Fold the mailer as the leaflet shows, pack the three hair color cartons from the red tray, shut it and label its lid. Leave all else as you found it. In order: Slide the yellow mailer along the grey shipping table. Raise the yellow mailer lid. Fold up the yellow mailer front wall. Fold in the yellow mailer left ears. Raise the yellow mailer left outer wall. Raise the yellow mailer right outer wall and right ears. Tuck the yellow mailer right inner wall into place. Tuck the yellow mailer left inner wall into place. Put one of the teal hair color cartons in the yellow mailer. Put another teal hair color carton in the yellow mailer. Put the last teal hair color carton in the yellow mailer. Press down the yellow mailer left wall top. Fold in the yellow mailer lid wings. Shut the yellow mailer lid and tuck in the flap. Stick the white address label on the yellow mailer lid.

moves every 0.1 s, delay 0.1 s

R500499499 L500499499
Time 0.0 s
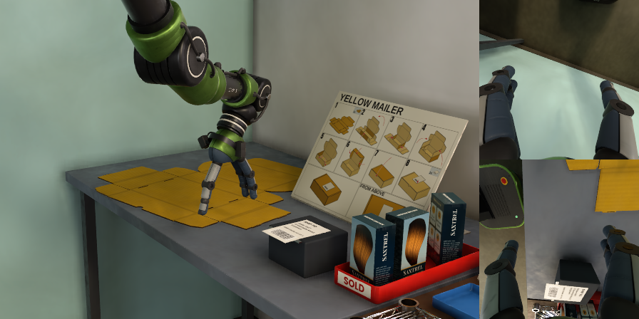C515 R496625621500600500566500576126t500425646i512574647m488574647e473541560 L328626678500600500434500424126t500575645i512426647m488426647e358557608

R508498507504493497500 L515498497502505500500
R521497520511482493500 L539497495504512501500
R529496528516471489500 L562497492507519501500
R530495526517464487500 L576495492508522501500
R524495519515461485500 L581495491509524501500
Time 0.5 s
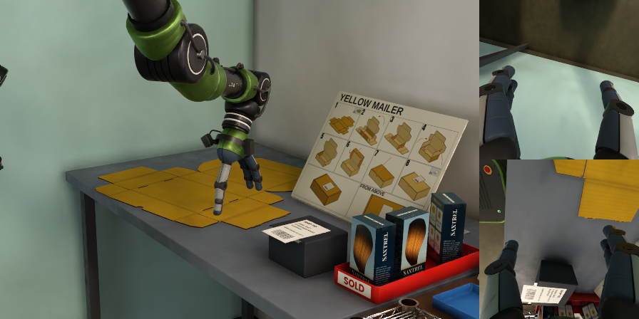C515 R502625628506599512548486587126t500425646i512574647m488574647e473540561 L341625677499600505425502434126t500575645i512426647m488426647e362559602

R516495510513460484500 L582495491509525500500
R510494505510459484500 L582496490509525500500
R505494500507458483500 L581496491509525500500
R503494498504458483500 L582496491509525500500
R502495496501458482500 L582496492509525500500
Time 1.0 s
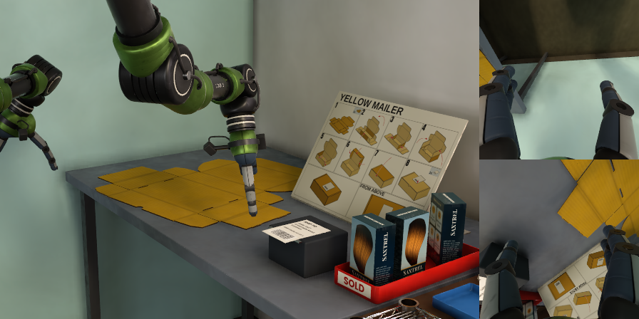C515 R508623633514593534488467594126t500425646i512574647m488574647e468547553 L375624674501599517407507465126t500575645i512426647m488426647e367561588

R503495496498459482500 L583496492509525500500
R503496497495459481500 L583495492509525500500
R505496499493460480500 L583495492509526500500
R506495502491461479500 L582496492509526500500
R505496502492469483500 L582496492509526500500
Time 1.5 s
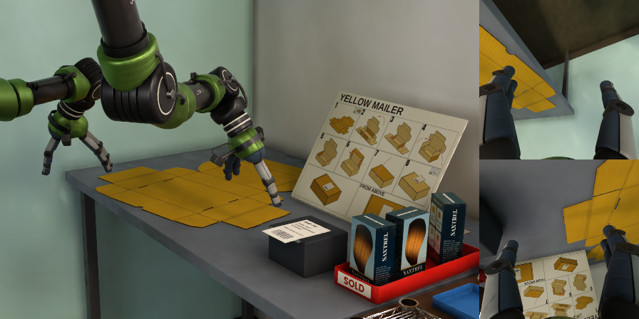C515 R510621632516591538431483570126t500425646i512574647m488574647e461553543 L409622672508596528400508501126t500575645i512426647m488426647e370562586

R503497501494482489500 L582496492509525500500
L580495492508524500500
L577496492508523500500
L560496493506519500500
L536497495
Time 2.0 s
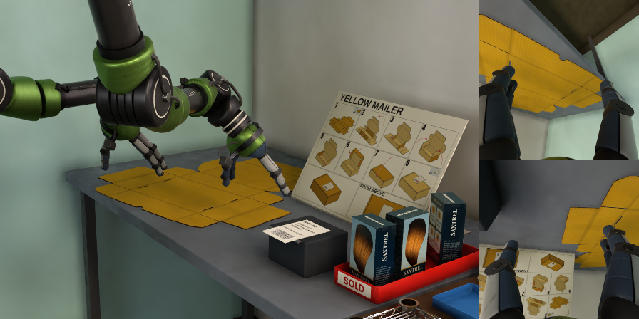C515 R511620633519591536416496555126t500425646i512574647m488574647e460554541 L442621669518592535407505535126t500575645i512426647m488426647e379560590

hold
hold
hold
hold
hold
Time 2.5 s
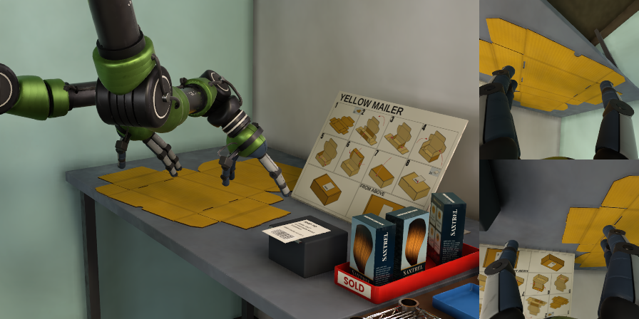C515 R511620633519591536416496555126t500425646i512574647m488574647e459555541 L448620668520591535409504542126t500575645i512426647m488426647e383560591

hold
hold
L499499499
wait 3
B500501500
B502506498
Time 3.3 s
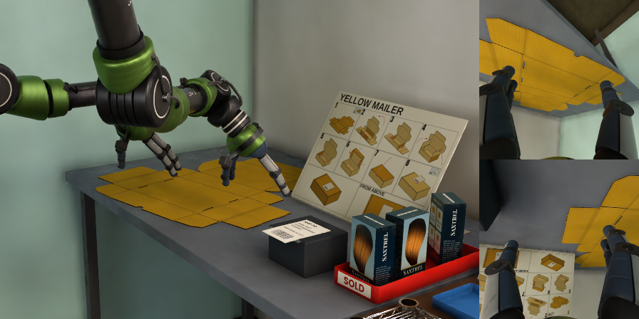C515 R511620633519591536416496555126t500425646i512574647m488574647e460555541 L448620668520591535409504542126t500575645i512426647m488426647e382560591

B505514494
B508525489
R498499502 B511535485
B514543481
B517550478
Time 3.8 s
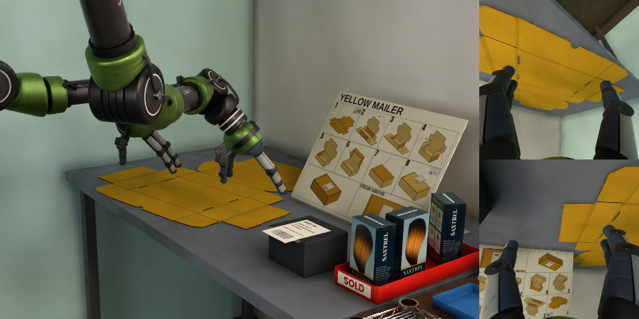C515 R510620637520591535418496557126t500425646i512574647m488574647e455554548 L447620674521591535410504544126t500575645i512426647m488426647e379560600

B519556476
B520561474
B521563473
B522565472
B522565472
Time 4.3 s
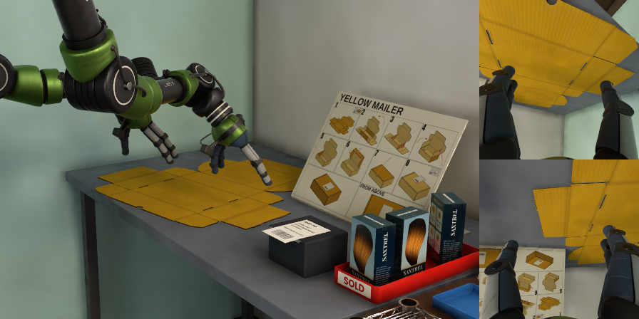C515 R503620655523591533424496564126t500425646i512574647m488574647e441555570 L444620697524591532415504552126t500575645i512426647m488426647e370560628

B521563472
B520560474
B518555476
B516549479
L500498497501500500500 B514542482
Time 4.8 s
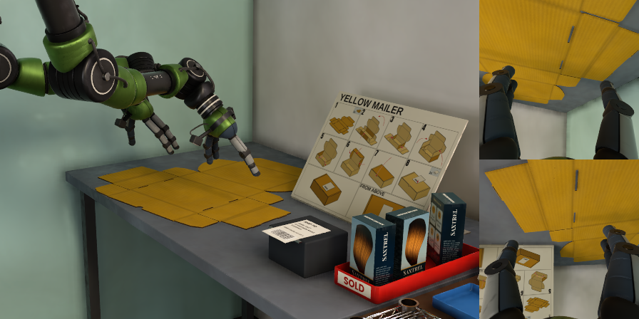C515 R498620675527591530431497572126t500425646i512574647m488574647e428555595 L444620724528591529421504561126t500575645i512426647m488426647e363560660

L500498497 B511534485
B508524489
B504514494
hold
hold
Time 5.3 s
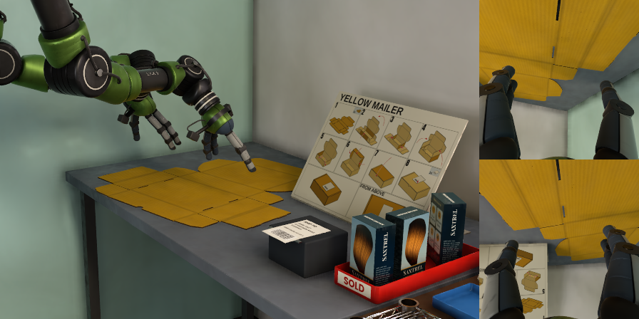C515 R497620684528591529434497575126t500425646i512574647m488574647e423555608 L445620734529591529424504564126t500575645i512426647m488426647e361560676

hold
hold
hold
hold
hold
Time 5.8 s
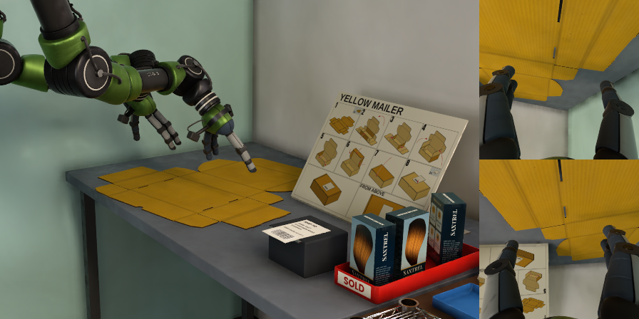C515 R497620683528591529434496575126t500425646i512574647m488574647e423555608 L445620733529591529424504564126t500575645i512426647m488426647e361560676

hold
hold
hold
R500503499e501503501 L500503499e502503501
R500510500e501510501 L500510500e502510501
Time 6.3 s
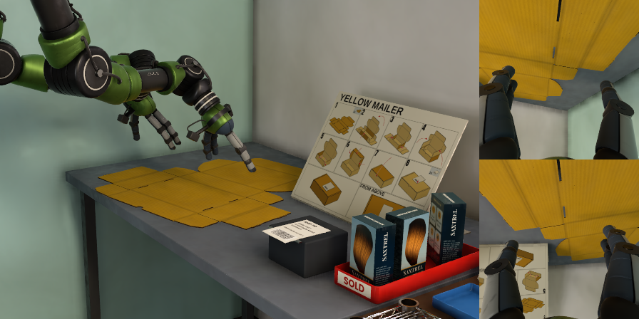C515 R497620683528591529434496575126t500425646i512574647m488574647e422555608 L445620734529591529424504564126t500575645i512426647m488426647e361560676

R499518500e501518501 L499518500e502519501
R499522500e501523501 L499522500e501523500
R499520499e501521501 L499520499e501521500
Re501513501 Le501513500
hold
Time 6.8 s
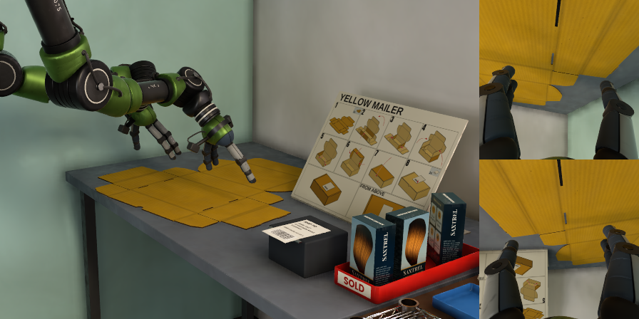C515 R497627683528591529434496575126t500425646i512574647m488574647e423561608 L445627734529591529424504564126t500575645i512426647m488426647e361566676

hold
hold
R499518499 L499518499
R499535499 L500535499
R499546499 L500546499
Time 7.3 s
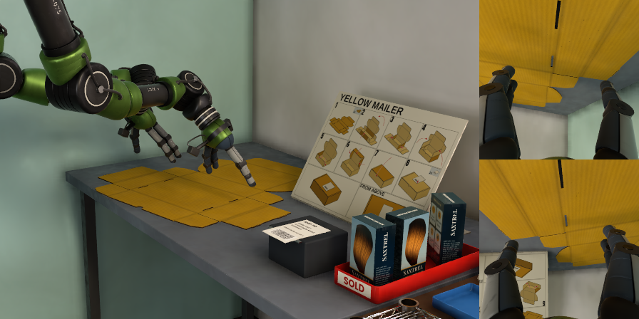C515 R497631683528591529434496575126t500425646i512574647m488574647e423563608 L445631734529591529424504564126t500575645i512426647m488426647e361568676

R499544499 L500544499
R499536499 L499536498500501500500
R499528499 L499528498
R499517498 L498518498
R498510498
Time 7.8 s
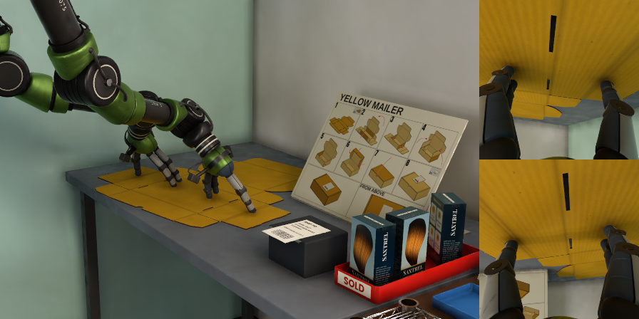C515 R497646683529591529434497575126t500424645i512575646m488574647e426560613 L445646733529591529424503565126t500576645i512425646m488426647e365567678

hold
Lt500498501
Rt500502501
Li500501501
R493509494i500499501 L493510496
R484509488 L484509490t500497501
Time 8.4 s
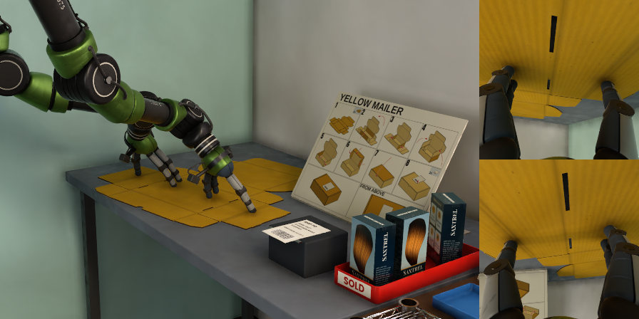C515 R497646683529591530434496575126t500424645i512575646m488574647e426559614 L445646733530591530424504565126t500576645i512425646m488426647e366566678

R473509480t500503501 L473510482
R464509474i500497501 L464509476i500503501
R460509470499501501500t500504502 L461509474498501501500
R459509469499502501500t500505502 L461509474498502501500t500497502i500504501
R460509468499503501500i500497501 L464509475498503501500t500496502
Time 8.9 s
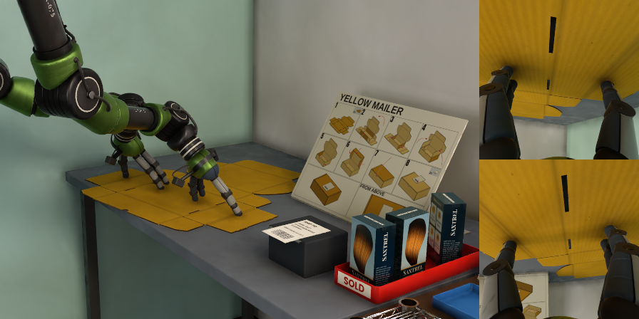C515 R487646676529591530434496575126t500423644i512575646m488574647e419565604 L436646727530591530425503566126t500576645i512424646m488426647e356569674

R462509468499504502500t500506502i500496501 L467509476499503501500i500505501
R463509467499504502500 L470509477499504501500i500505502
R464509465499506502500t500506503i500495502 L473509477498505500500
R466509463499507502500 L478509477498507500500i500506503
R468509460500509502500t500507504i500494503 L483509477498508501500t500495502i500506503
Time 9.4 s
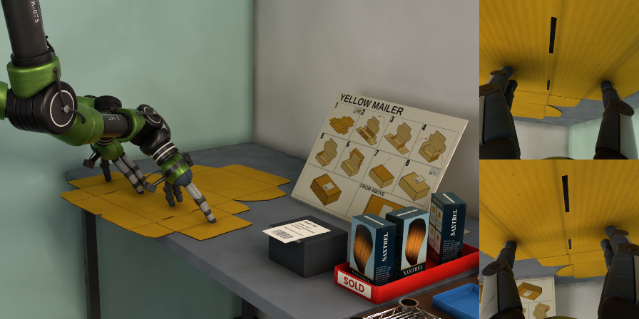C515 R473646664531591528439497579126t500423645i512576645m488574647e409569590 L425646718531591528429503570126t500577645i512424646m488426647e341570669

R472509459500510502500t500507503 L490509477498510501500
R477509459500511502500i500493503 L498509478499511501500i500506502
R483509466500510502500i500492503 L502509482499510501500t500494502i500507502
R490509477t500506502 Lt500493503
Ri500490504 L502509494t500492503
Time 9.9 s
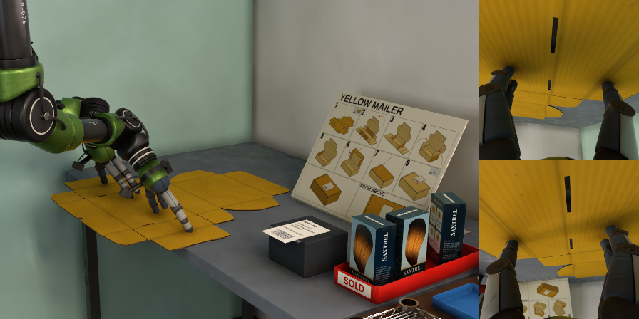C515 R463646651535591523449498586126t500425646i512577645m488574647e403570578 L423646710535591523439504579126t500578644i512426646m488426647e334570668

Lt500491504i500506503
Ri500489504 L500509498t500490504
Ri500488504 Lt500489505
R499507494t500506501i500488503m500496500 Lt500488505
R499496494t500512500i500483502m500488500 Lt500487505
R501484495502501504500i500485502 L500508497t500487505i500505502
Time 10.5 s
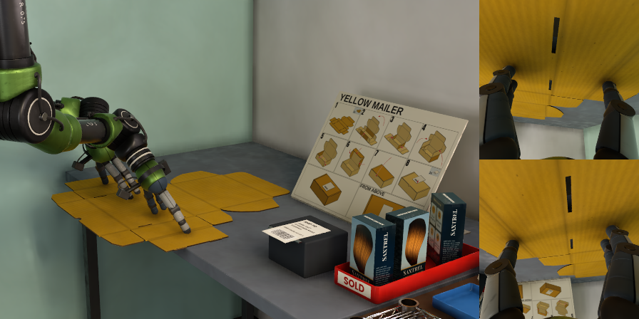C515 R463646650536591523450498587126t500426646i512577645m488573647e402570577 L423646710535591522439504579126t500578644i512426647m488426647e334570667

R513474499510498508500t500511499i500485501m500489499 L501500495t500486505
R527468505518494511500t500510500i500488500m500490500 L501491489501500500500
R538469507526491515500t500502500i500500499m500500499 L502490476502500498500t500487505
R544471509530490516500t500511501i500493501m500492501 L502491462503500496500i500501500
R546474509532489516500t500502500i500497500m500497500 L502494451503500495500t500505499i500497499
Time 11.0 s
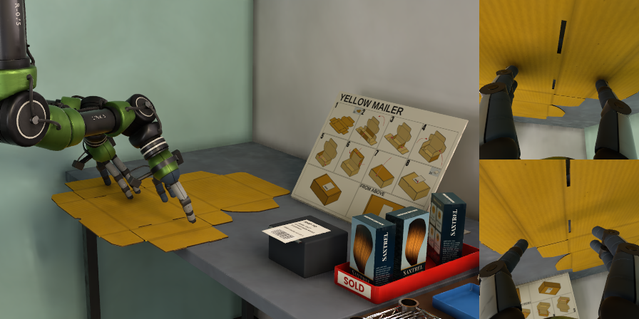C515 R469637650523590538448478582098t500442646i512557647m488557647e400570573 L424644707535591522439504580121t500567649i512430649m488426647e332570668

R547475510532489516500t500503499i500495500m500495500 L502496447503500494500t500509497i500496498
R547477510533489516500t500500499i500499500m500499500 L503498446503500494500t500509496i500496498
R548477511533489516500t500511500i500493500m500492500 L503499446503500494500
R548478511533489517500t500501500i500499500m500500499 L504499446503500494500
R547479511532489516500m500501500 L503500448503500495500
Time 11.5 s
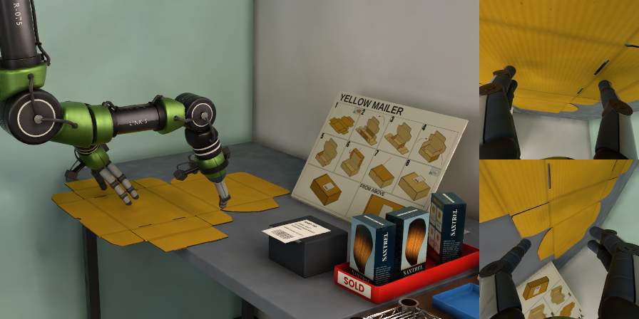C515 R487627656494565576448433553088t500448646i512553647m488552647e407570580 L425642686542587527439504579126t500574646i512427647m488426647e331570671

R541490512529489515500 L503505457502500496500t500501500
R533503512524491512500 L501510468502500497500
R520518511516495508500 L500515482
R507527509508498504500t500499500 L499516491500500499500
R499523506 L499513497
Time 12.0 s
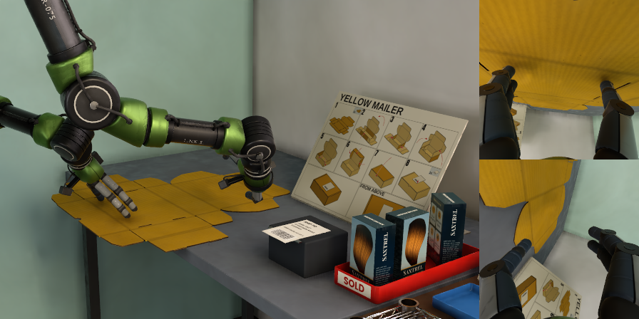C515 R504624661472528592459410515089t500447646i512552647m488553647e434564587 L426645670547583531439504579126t500575645i512426646m488426647e336570671

R496514505
R494505512
R491503520
R489502528 Lt500499501i500500501
R488502531 Lt500498501
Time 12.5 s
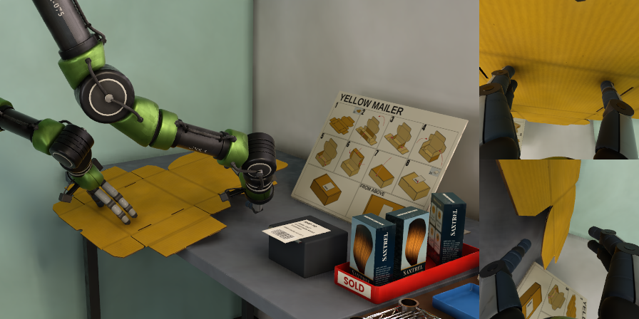C515 R503630665472526592460409513089t500447646i512552647m488553647e438562590 L426648669547583531440505580126t500576645i512426646m488426647e337570671

R488501532 L499499501
R488501530 L500495501
R491501521 L501489505501502498500
R494500511 L503484511502505495500i500501500
L507486524505510489500
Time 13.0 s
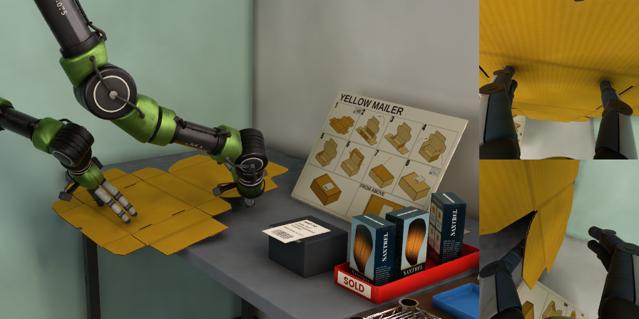C515 R498631678472526592460409513090t500446646i512552647m488553647e438562594 L427646670547583531440505580126t500575646i512426647m488426647e337570671

L510490536509515483500t500501499
L512496545511519480500
L512500546512520479500
L509510534509516484500
L504518519506510490500
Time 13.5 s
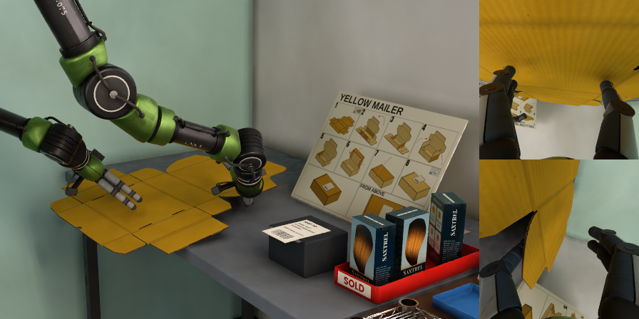C515 R498631679472526592460409513090t500446646i512552647m488553647e437562595 L432643684569567527458506591126t500575645i512427647m488426647e325569674

L502517507
Rt500501500 L500512502t500499501
L499509501500501500500
L499508501
Rt500503500
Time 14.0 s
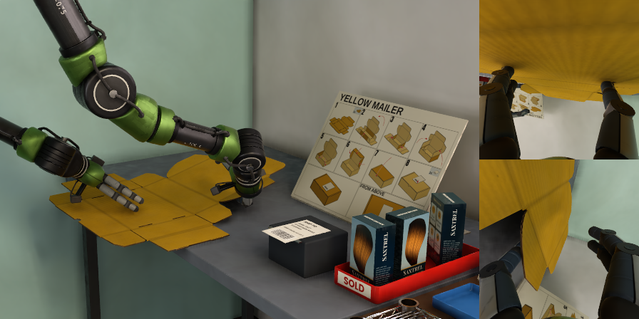C515 R497631678472526592460409513091t500445645i512552647m488553647e438561595 L433646688577559524466506594126t500576645i512425646m488426647e323568673

Lt500498501
R497492500502496500500 Li500502501
R492480498506490502500t500503501 Li500503501
R488466494509485504500t500504501 Lt500498501
R485456489511482506500
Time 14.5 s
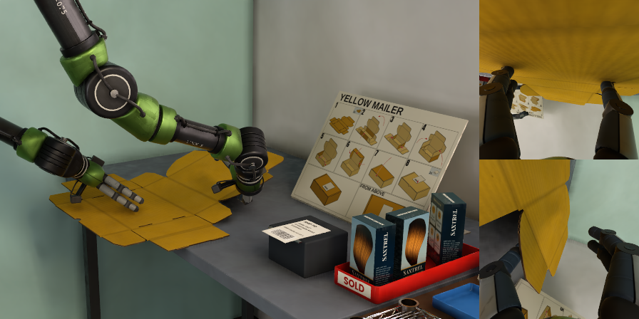C515 R496628678466522591461408508092t500444645i512552647m488553647e438561595 L433646688577559524466506594126t500576645i512425646m488426647e323568673

R482452483510481507500t500506501 Lt500497501i500503501
R478452478510481509500t500507501 Li500503501
R474457473508481509500 Lt500496501
R469462469506481509500t500507500
R465470467503483507500 Li500504502
